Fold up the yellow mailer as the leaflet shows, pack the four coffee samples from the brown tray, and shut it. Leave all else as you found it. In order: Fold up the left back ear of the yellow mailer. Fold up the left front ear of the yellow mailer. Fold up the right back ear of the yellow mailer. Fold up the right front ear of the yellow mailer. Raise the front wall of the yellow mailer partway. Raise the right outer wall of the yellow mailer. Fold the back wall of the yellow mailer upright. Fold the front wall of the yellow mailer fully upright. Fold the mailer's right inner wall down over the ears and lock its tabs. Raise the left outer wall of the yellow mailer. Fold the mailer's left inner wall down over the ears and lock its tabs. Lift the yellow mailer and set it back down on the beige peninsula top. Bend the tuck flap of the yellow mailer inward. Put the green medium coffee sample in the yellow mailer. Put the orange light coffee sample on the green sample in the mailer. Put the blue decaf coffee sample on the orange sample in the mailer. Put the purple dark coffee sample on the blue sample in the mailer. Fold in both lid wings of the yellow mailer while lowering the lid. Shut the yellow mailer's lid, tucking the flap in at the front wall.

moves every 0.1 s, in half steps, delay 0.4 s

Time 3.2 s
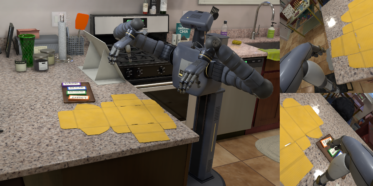C520 R482630719500600500420500440096t515488623i521606624m504606625r487607622l472604602e475608806 L564631627500600500580500560096t515512623i521394624m504394625r487393622l472396602e649629632

hold
R500496500 L500496500
R500486500e500486500 L500486500e500486500
R500472500e500472500 L500472500e501472502
R501460502e500462500 L501462502e500462500
R501452502e502456499 L501452502e496458498
R500452500e502456499 L500452500e494458499
R500460500e500462500 L500458500e497462499
R500464500e500464500 L500464500e500464500
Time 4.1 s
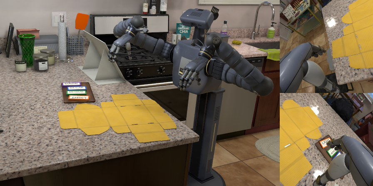C520 R482626719500600500420500440096t515488623i521606624m504606625r487607622l472604602e475605806 L564626627500600500580500560096t515512623i521394624m504394625r487393622l472396602e649626632

R500464500e500464500 L500464500e500464500
R500464500e500464500 L500464500e500464500
R500464500e500464500 L500464500e500464500
R500464500e500464500 L500464500e500464500
R500466500e498466501 L500466500e503464501
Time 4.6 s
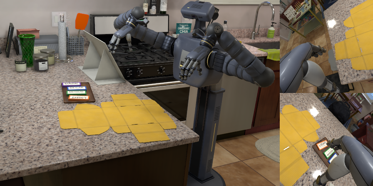C520 R482614719500600500420500440096t515488623i521606624m504606625r487607622l472604602e475594806 L564615627500600500580500560096t515512623i521394624m504394625r487393622l472396602e648615632

R501464502e498462501 L500462500e501462502
R501458502e500458500 L501456502e500458500
R500458500e500458500 L501458502e500458500
R500462500e500460500 L500464500e503460501
R500472500e498464501 L500472500e507462503
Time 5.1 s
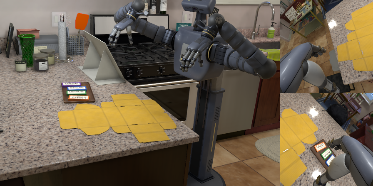C520 R482604719500600500420500440096t515488623i521606624m504606625r487607622l472604602e475584806 L564604627500600500580500560096t515512623i521394624m504394625r487393622l472396602e648605632

R500484500e498478501 L500482500e507474503
hold
hold
hold
hold
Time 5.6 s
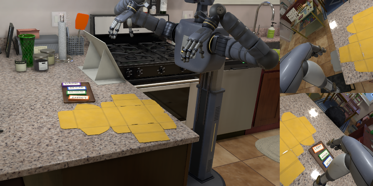C520 R482594719500600500420500440096t515488623i521606624m504606625r487607622l472604602e475572806 L564595627500600500580500560096t515512623i521394624m504394625r487393622l472396602e648593632

hold
B499500502
B496500510
B491500523
B485500537
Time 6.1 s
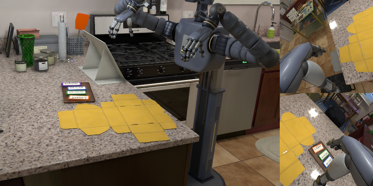C520 R482594719500600500420500440096t515488623i521606624m504606625r487607622l472604602e475572806 L564594627500600500580500560096t515512623i521394624m504394625r487393622l472396602e649592632

R507496500 L510498501 B481499548
B477499557
B474498564
R501498502 L501500502 B471498569
R501500502 B470498572
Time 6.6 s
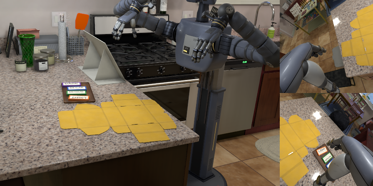C520 R489594713500600500425500434096t515488623i521606624m504606625r487607622l472604602e476572801 L579595627501600500575499566096t515512623i521394624m504394625r487393622l472396602e660592638

B470498573
B470498574
B471498571
B473498566
B476498558
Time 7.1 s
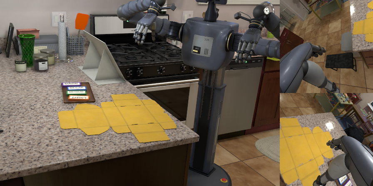C520 R518594696500600500445500417096t515488623i521606624m504606625r487607622l472604602e481572778 L627595637500600500555500583096t515512623i521394624m504394625r487393622l472396602e701592667

B479499548
R494500499 B484499538
L494500499 B489499527
L493500497 B494500516
R496502498 L494500494 B500500506
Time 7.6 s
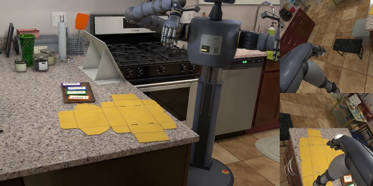C520 R550594688500600500468500405096t515488623i521606624m504606625r487607622l472604602e493572757 L670594658500600500532500595096t515512623i521394624m504394625r487393622l472396602e734592707

B508500505
B517500511
R498502494 B527500519
B536501525
L503504493 B544501530
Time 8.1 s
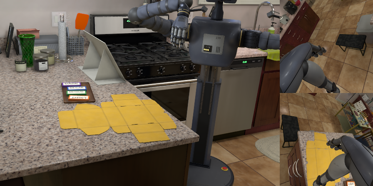C520 R558593687500600500474500403096t515488623i521606624m504606625r487607622l472604602e498572751 L679594666500600500525500597096t515512623i521394624m504394625r487393622l472396602e743592722

R503502493 B551501533
B557502536
B561502540
B565502541
L503502498 B567503543
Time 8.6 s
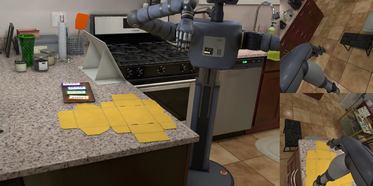C520 R563593664500600500482500402096t515488623i521606624m504606625r487607622l472604602e498572727 L686594653500600500517500598096t515512623i521394624m504394625r487393622l472396602e744592715

B568503544
B567503542
B565503540
B562502539
B557502534
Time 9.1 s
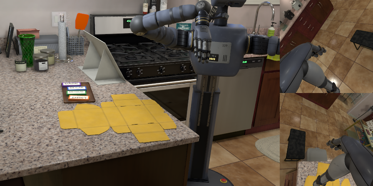C520 R578594621500600500499500400096t515488623i521606624m504606625r487607622l472604602e504572675 L701594630500600500501500600096t515512623i521394624m504394625r487393622l472396602e749592701

B551502532
B544502528
B536501522
B527501516
R494498506 L496496505 B518501511
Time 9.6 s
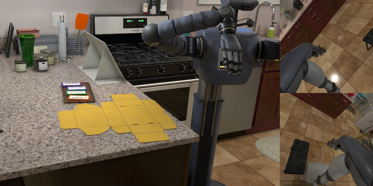C520 R599594583500600500513500401096t515488623i521606624m504606625r487607622l472604602e518572624 L719595609500600500487500599096t515512623i521394624m504394625r487393622l472396602e756592687

B509501505
B502501498
B499501492
B498501485
B498501477
